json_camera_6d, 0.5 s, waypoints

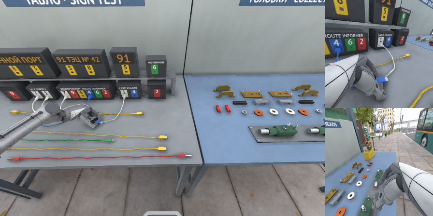R 638 44 497, 0 7 100, 100 0 0, 14, tips 16 29 122, 18 73 123, 7 47 80, -11 43 71. L -366 82 770, 62 64 45, -24 70 -67, 4, tips 17 -35 122, 19 -62 124, 7 -48 68, -11 -46 61. Base. Head 0 46. Camera 1435, 0 -69 -72
{"right": {"position": [0.638, 0.044, 0.497], "rotation": [0.004, -0.998, 0.070, 1.000, 0.004, -0.002], "gripper": 0.014, "thumb": [0.016, 0.029, 0.122], "index": [0.018, 0.073, 0.123], "middle": [0.007, 0.047, 0.080], "ring": [-0.011, 0.043, 0.071]}, "left": {"position": [-0.366, 0.082, 0.770], "rotation": [0.745, -0.314, -0.589, -0.237, 0.699, -0.674], "gripper": 0.004, "thumb": [0.017, -0.035, 0.122], "index": [0.019, -0.062, 0.124], "middle": [0.007, -0.048, 0.068], "ring": [-0.011, -0.046, 0.061]}, "base": [0.000, 0.000, 0.000], "head": [-0.001, 0.801]}

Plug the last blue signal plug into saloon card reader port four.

{"right": {"position": [0.637, 0.044, 0.497], "rotation": [0.004, -0.998, 0.070, 1.000, 0.004, -0.001], "gripper": 0.014, "thumb": [0.016, 0.029, 0.122], "index": [0.018, 0.073, 0.123], "middle": [0.007, 0.047, 0.080], "ring": [-0.011, 0.044, 0.071]}, "left": {"position": [-0.354, 0.039, 0.737], "rotation": [0.769, -0.384, -0.512, -0.105, 0.714, -0.693], "gripper": 0.000, "thumb": [0.018, -0.046, 0.118], "index": [0.021, -0.051, 0.118], "middle": [0.007, -0.049, 0.067], "ring": [-0.011, -0.047, 0.059]}, "base": [0.000, 0.000, 0.000], "head": [-0.001, 0.801]}
